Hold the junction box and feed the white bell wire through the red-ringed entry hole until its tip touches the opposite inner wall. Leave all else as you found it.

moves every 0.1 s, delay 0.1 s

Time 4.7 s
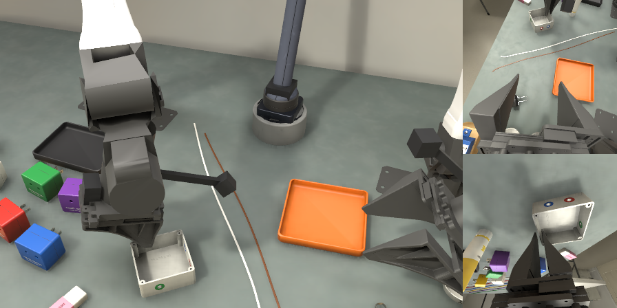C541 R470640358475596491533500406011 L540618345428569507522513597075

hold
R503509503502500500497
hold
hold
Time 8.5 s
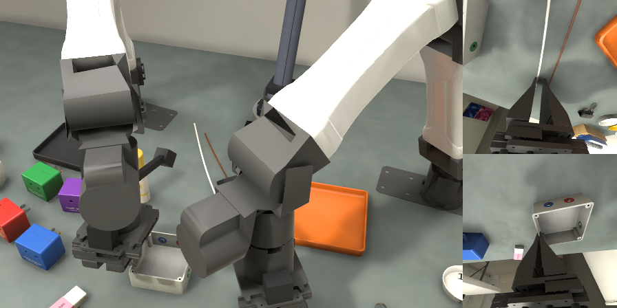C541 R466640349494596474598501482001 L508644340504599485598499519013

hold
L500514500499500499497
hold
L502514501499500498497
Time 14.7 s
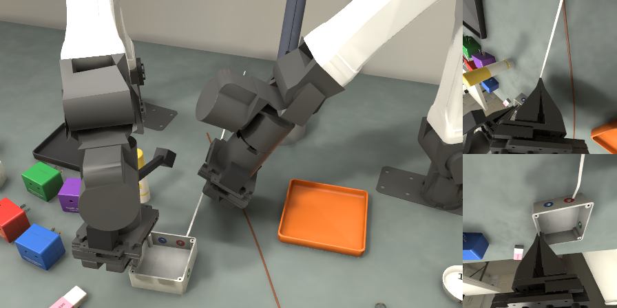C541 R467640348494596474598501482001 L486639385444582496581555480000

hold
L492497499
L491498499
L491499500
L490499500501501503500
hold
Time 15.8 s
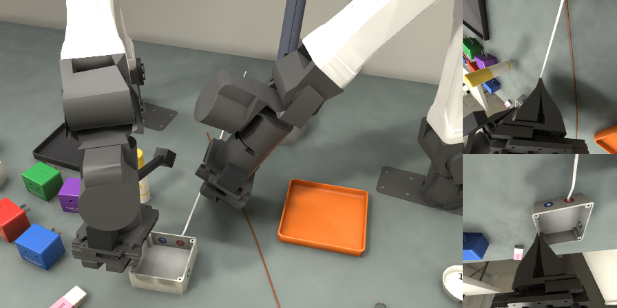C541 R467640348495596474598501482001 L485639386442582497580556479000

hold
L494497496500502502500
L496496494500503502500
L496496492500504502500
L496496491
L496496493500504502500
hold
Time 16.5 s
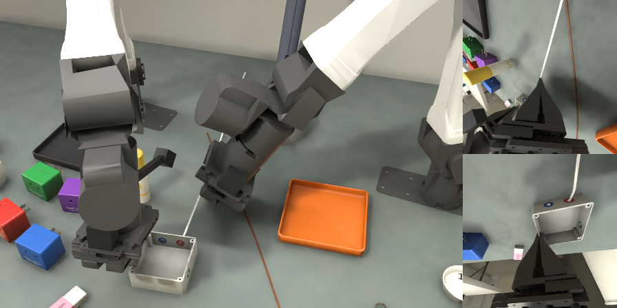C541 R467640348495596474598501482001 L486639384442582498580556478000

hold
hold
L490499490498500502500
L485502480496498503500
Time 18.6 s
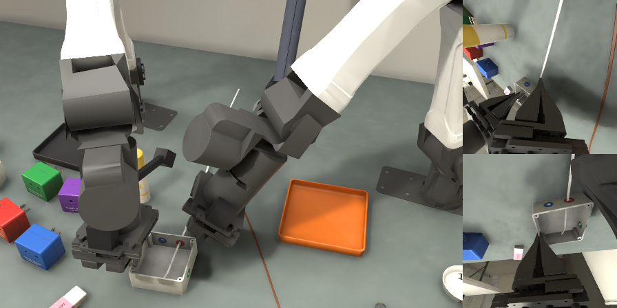C541 R467640348495596474598501482001 L481640368441580489580556478000

hold
hold
L494498495499501502516
hold
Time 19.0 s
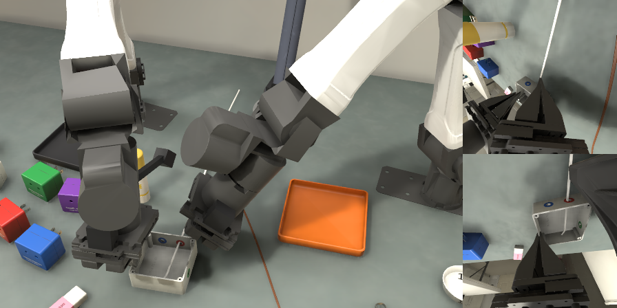C541 R467640348495596474598501482001 L481640367440580491579557478000

hold
hold
L495496496499501502506
L504490498500501501500
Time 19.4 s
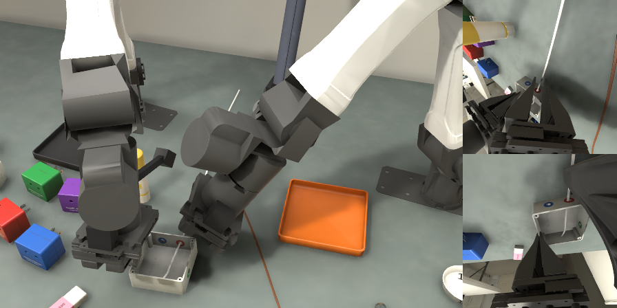C541 R467640348495596474598501482001 L481640367440580491579557478022

L515480501500501500508
L527467502
L537452504500501500507
L541442503500501501500
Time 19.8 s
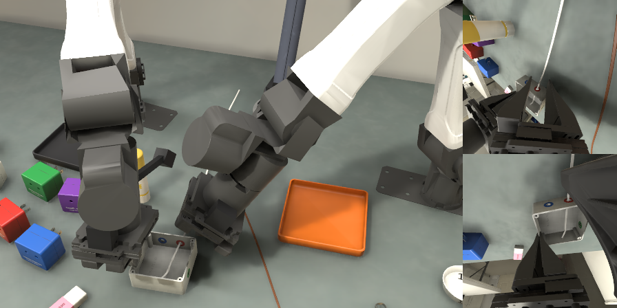C541 R467640348495596474598501482001 L482637367440579490579557477037

L541443502500501500503
L538453502501502498500
L534464502
L525474503
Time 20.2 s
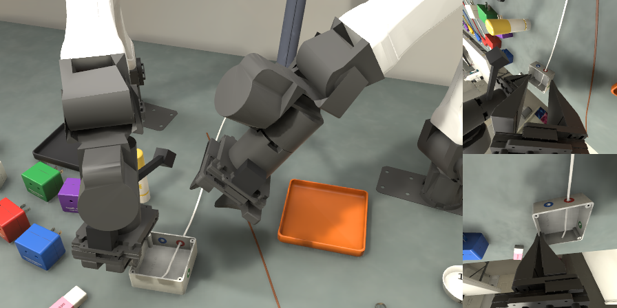C541 R467640348495596474598501482001 L491621367436576488576560477040

L516481503501502498500
hold
hold
R499513503503500500515
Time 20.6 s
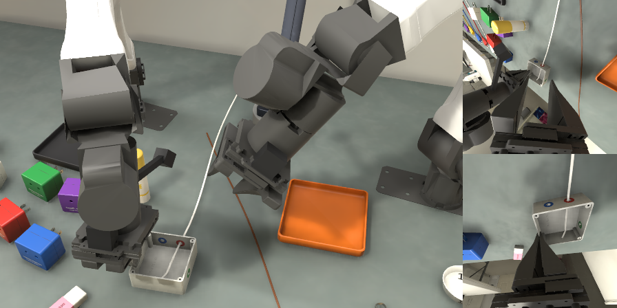C541 R467640348495596474598501482001 L495617367438578490578558477040

L502492500
hold
hold
R499507503
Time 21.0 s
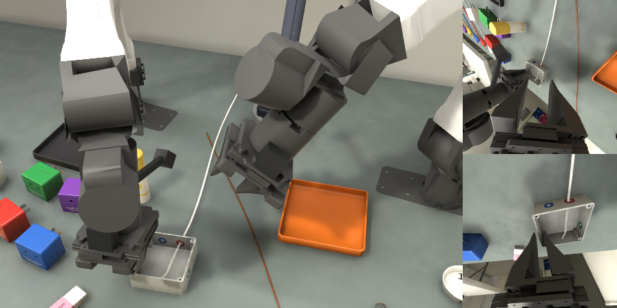C541 R467640348495597475598501482016 L495617367439579490579558477040

R499492500500500499500
R500474498498500499503
R498456498497499498500
R496439498497499498510
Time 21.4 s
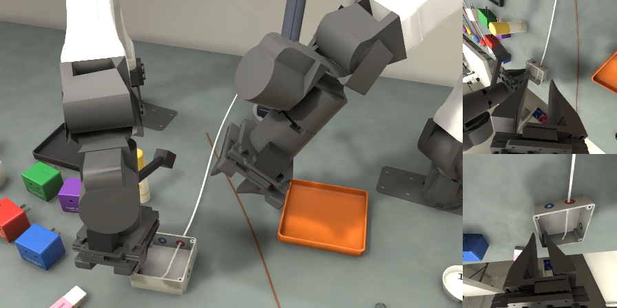C541 R466640349494597476598501482019 L496617367439579490579557477040

R492430497
R487428500496499498506
R484438506
R483453511
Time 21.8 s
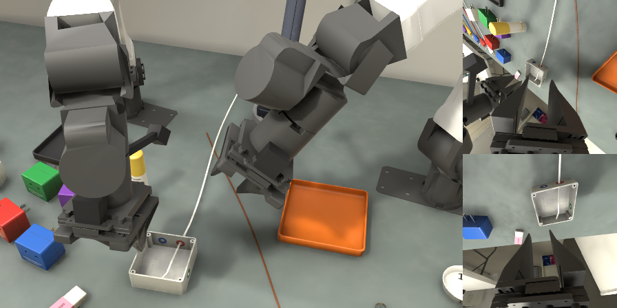C541 R465623346496595470598498482035 L496617367439579490579557477040

R487468513
hold
hold
hold
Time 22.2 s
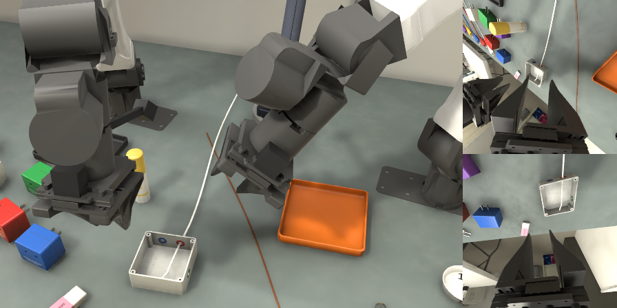C541 R462619349495596473598500482035 L496617367439579490579557477040

R498487502498499499500
R499487500
hold
hold
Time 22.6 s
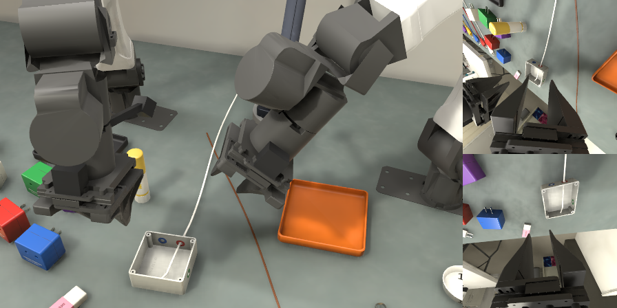C541 R462619349495597475598500483035 L495617367439579490579557477040

hold
hold
hold
hold
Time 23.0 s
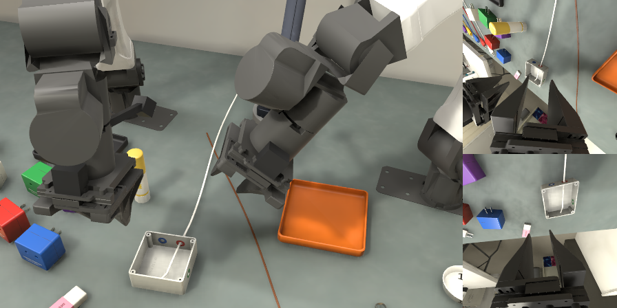C541 R462619349495597474598500483035 L495617367439579490579557477040

hold
hold
hold
hold
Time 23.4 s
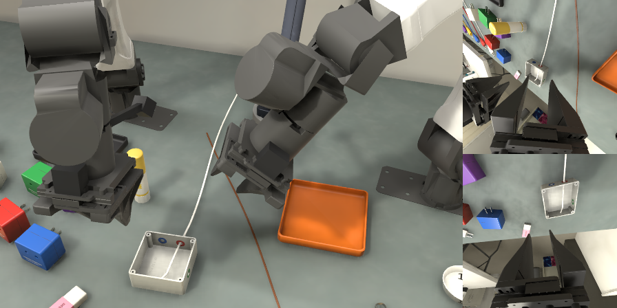C541 R462619349495597474598500483035 L495617367439579490579557477040

done
